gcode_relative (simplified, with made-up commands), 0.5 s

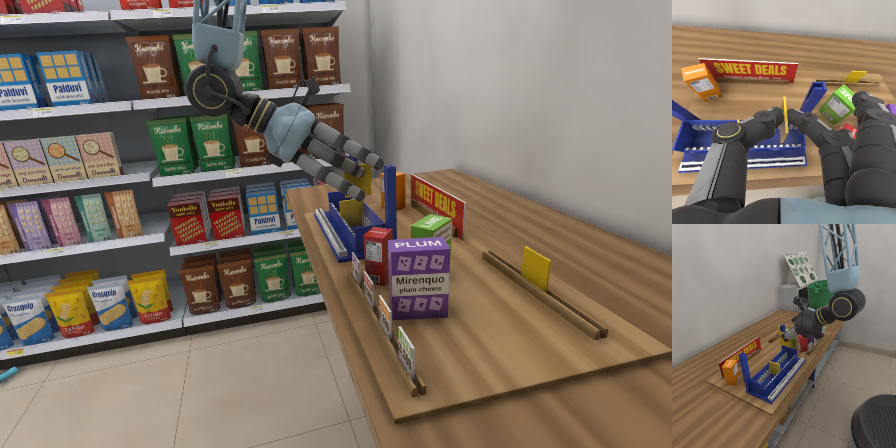R 668 180 968, 76 -33 -56, -37 -93 6, 0, tips 0 -11 175, 30 97 176, 0 10 177, -30 95 177. Camera 303 -426 1126, 44 83 -36, 87 -49 -7

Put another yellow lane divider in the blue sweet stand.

G91 G1 X-0.7 Y-0.4 Z-26.2 A-0.2 B-0.1 C-0.1 S0.0
